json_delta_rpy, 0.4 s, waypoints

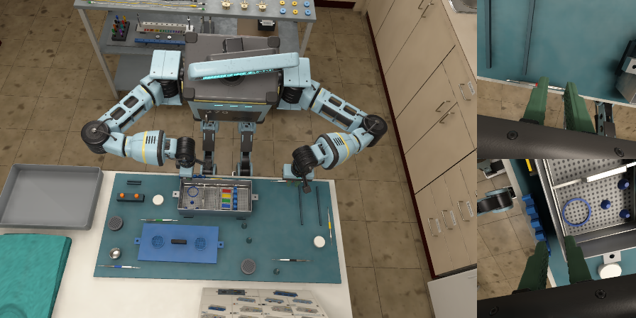R 341 -155 110, 0 0 -100, 100 -4 0, 22. L 389 262 165, 0 -1 -100, -2 -100 1, 21. Base. Camera 943 -11 1358, -48 4 -88, -2 100 5

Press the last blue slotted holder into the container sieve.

{"right": {"position": {"x": 1.2, "y": 0.5, "z": -0.5}, "rotation": {"roll": -0.1, "pitch": 0.0, "yaw": 0.0}}, "left": {"position": {"x": 1.2, "y": 0.4, "z": -0.6}}, "base": {"forward": -34.8, "left": -15.7, "turn_left": 0.0}}
